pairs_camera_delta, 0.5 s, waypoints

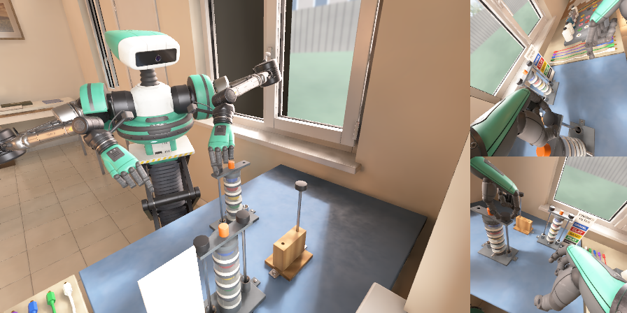R -272 80 709, 29 76 58, 67 26 -69, 49, tips 15 3 124, 15 90 125, 6 44 75, -10 40 66, -22 39 59. L -54 36 742, 4 91 42, 9 -42 90, 13, tips 16 -27 124, 15 -68 125, 6 -43 66, -9 -40 59, -21 -40 53. Base. Camera 583, -5 -91 -41

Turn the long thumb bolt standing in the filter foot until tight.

R: position x=+0 y=+0 z=+0 thumb thumb_x=+0 thumb_y=+0 thumb_z=+0 index index_x=+0 index_y=+0 index_z=+0 middle middle_x=+0 middle_y=+0 middle_z=+0 ring ring_x=+0 ring_y=+0 ring_z=-1 little little_x=+0 little_y=+0 little_z=+0 | L: position x=+1 y=-1 z=-2 rotation rx=+1.5 ry=+46.5 rz=+21.0 grip=-13 thumb thumb_x=+1 thumb_y=-19 thumb_z=-6 index index_x=+3 index_y=+22 index_z=-7 middle middle_x=+0 middle_y=-1 middle_z=-3 ring ring_x=-1 ring_y=-1 ring_z=-1 little little_x=+0 little_y=-1 little_z=-2 | base forward=+0 left=+0 turn_left=+0.0
